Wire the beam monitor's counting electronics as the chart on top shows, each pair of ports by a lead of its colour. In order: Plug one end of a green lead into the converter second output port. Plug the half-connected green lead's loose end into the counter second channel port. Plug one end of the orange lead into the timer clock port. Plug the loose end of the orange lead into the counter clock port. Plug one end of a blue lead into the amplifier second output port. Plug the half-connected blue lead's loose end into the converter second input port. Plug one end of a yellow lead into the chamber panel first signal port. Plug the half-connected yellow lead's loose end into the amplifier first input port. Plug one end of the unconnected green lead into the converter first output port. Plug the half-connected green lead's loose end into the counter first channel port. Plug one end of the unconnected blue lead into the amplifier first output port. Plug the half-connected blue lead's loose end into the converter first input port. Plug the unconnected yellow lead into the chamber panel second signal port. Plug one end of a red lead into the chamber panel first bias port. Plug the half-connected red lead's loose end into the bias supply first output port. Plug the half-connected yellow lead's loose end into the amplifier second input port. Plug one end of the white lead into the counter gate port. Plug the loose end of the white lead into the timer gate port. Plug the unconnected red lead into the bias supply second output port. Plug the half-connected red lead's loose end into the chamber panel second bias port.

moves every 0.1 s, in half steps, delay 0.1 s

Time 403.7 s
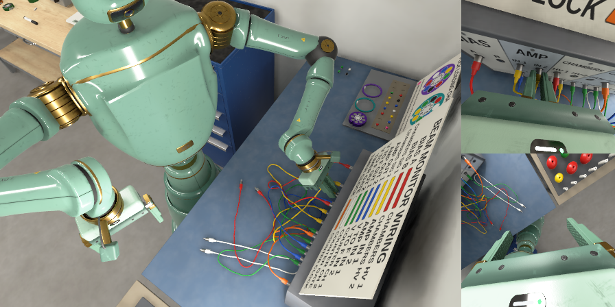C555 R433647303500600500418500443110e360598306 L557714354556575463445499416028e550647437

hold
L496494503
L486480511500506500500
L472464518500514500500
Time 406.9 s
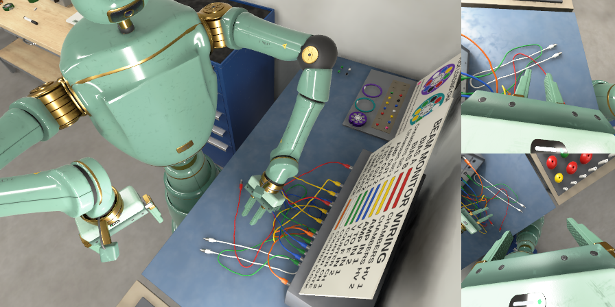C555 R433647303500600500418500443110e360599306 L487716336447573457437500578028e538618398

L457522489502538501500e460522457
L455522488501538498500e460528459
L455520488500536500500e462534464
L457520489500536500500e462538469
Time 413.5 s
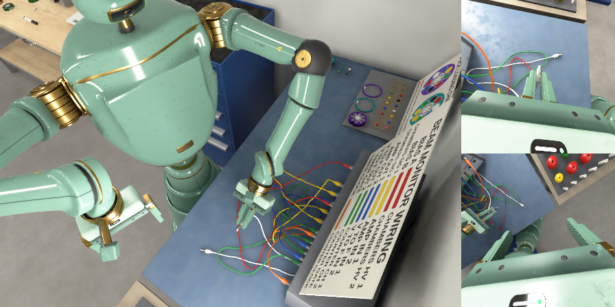C555 R433647303500600500418500443110e360599306 L485714332462574445418500557011e535615394

L539484503500462500500
L539486503500462500500
L539488503498462499500
L539488503498462499500e516502518
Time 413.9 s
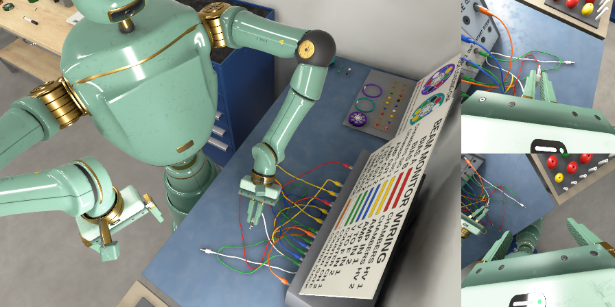C555 R433647303500600500418500443110e360599306 L493712332477574437406499534011e536612396

L539488503500462500500e518516522
L538490504500462500500e523520526
L538492504498462499500e521528525
L536494504498462499500e524532529
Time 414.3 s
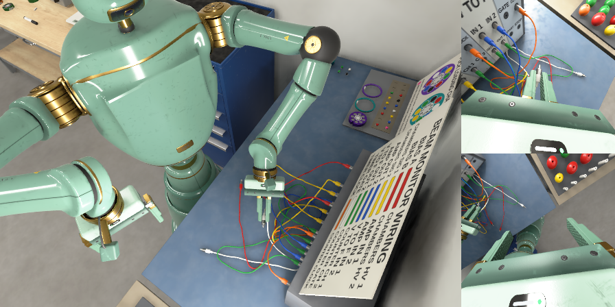C555 R433647303500600500418500443110e360599306 L503709334498575433400500503011e541616403

L537494502500462500500e520538527
L538496504500462500500e517544526
L538496504498462499500e515542525
L538496504498462499500e511548523
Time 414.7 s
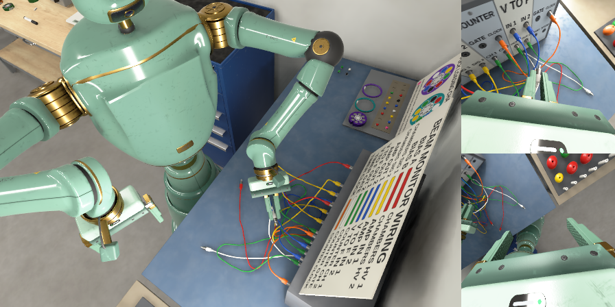C555 R433647303500600500418500443110e360598306 L511708334517575436403500474011e545625408

L538496504498462499500e508538517
L539496505498462499500e499520502
L539496505500462500500
L538498504500462500500
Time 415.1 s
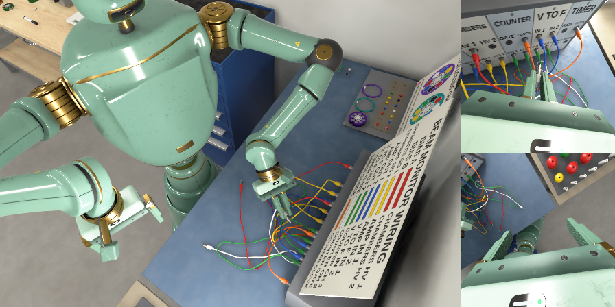C555 R433647303500600500418500443110e360598306 L520708336534574443414500448011e545630410

L539500503500462500500
L541502502498462499500
L544506501499464497500
L543520494501470498500
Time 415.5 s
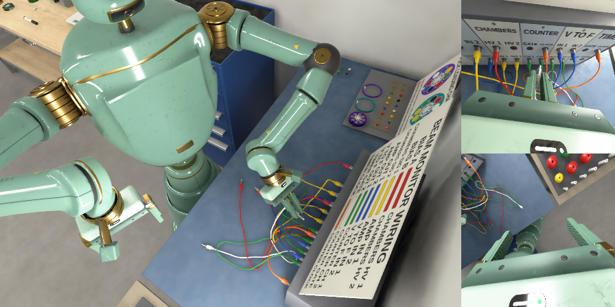C555 R433647303500600500418500443110e360598306 L528708336547574453430499429011e544631408

L537530487500478500500
L523522489500488500500
L509510495
L502502501
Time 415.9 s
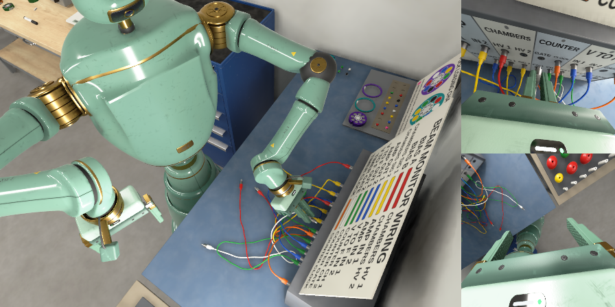C555 R433647303500600500418500443110e360598306 L536713334555574463444500417011e541635404

hold
hold
hold
hold
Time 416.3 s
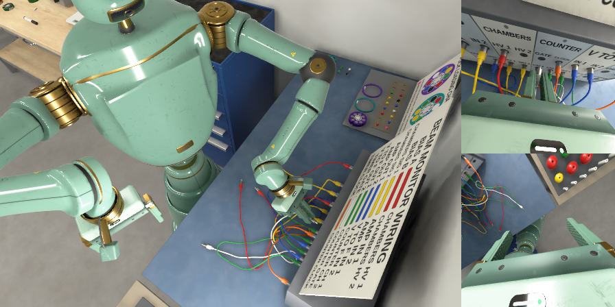C555 R433647303500600500418500443110e360598306 L536714334555574462444500417011e541635405

L508500493498498499500
L515500487498496499500
L515500487500496500500
L511498490
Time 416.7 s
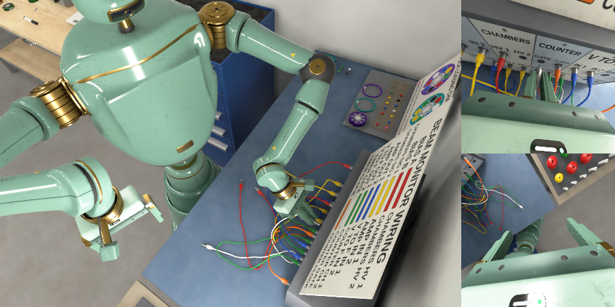C555 R433647303500600500418500443110e360598306 L538714333556574463445500416011e541636404

L511498492
L512498493
L515498492
L518498491
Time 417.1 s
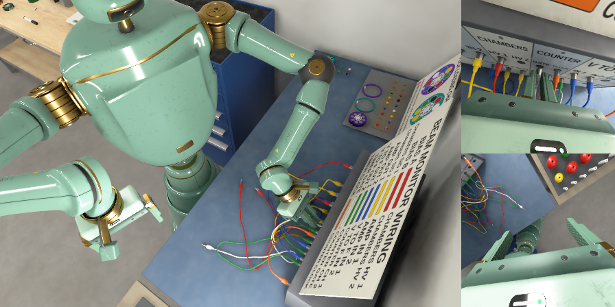C555 R433647304500600500418500443110e360598306 L539714331556575464445500416011e541636404

L519498489
hold
L512498493
hold
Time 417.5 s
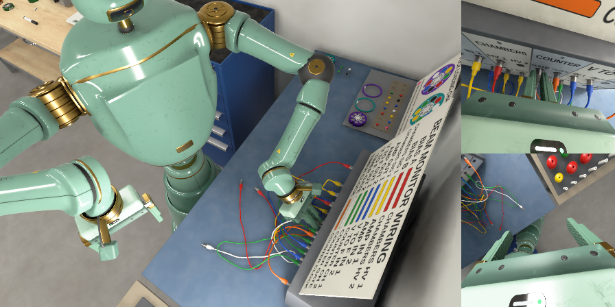C555 R432647304500600500418500443110e360599306 L540714331555575464446500416011e541635404

hold
hold
L506498496
L503498499497500496518
L501498498
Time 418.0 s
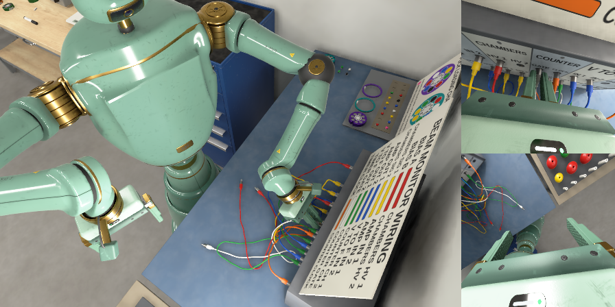C555 R433647303500600500418500443110e360599306 L540714331555575464446500416011e541635403

hold
hold
L496496505500502500500
L486480511500506500500
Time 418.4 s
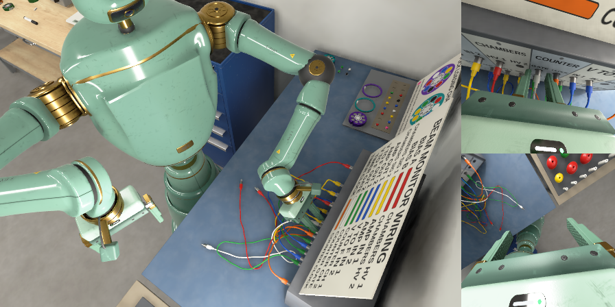C555 R433647303500600500418500443110e360598306 L541714330556574463445500416029e541636403

L472464518500512500500e514470513
L459462516500524500500
L450468512502532501500
L449480505502536501500
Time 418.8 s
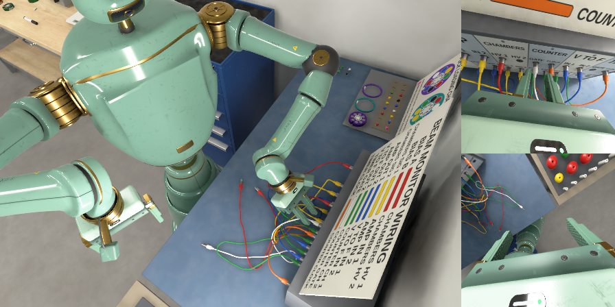C555 R433647303500600500418500443110e360599306 L532706333549574454432500427029e544630407

L452492499500538500500
L453498496500540500500
L454502494500538500500
L454502494500538500500
